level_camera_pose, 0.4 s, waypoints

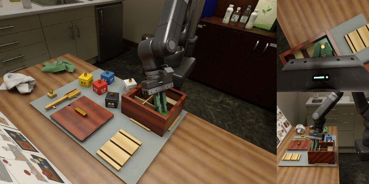R 122 431 459, 26 87 -42, -85 1 -52, 14. Base. Camera 539, 5 61 79, 100 -8 0
R531608365526587458415501448014 B500500500

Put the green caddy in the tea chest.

R530611365526587458415501448024
